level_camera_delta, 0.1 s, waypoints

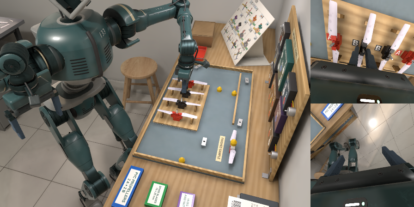R -342 530 554, 0 100 0, -66 0 -75, 110. L 114 754 989, 0 100 0, -30 0 -95, 20. Base. Camera 1589, -2 65 76, 100 3 0

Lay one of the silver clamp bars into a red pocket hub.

R500500500500501500500 L500470510500500500500 B500500500
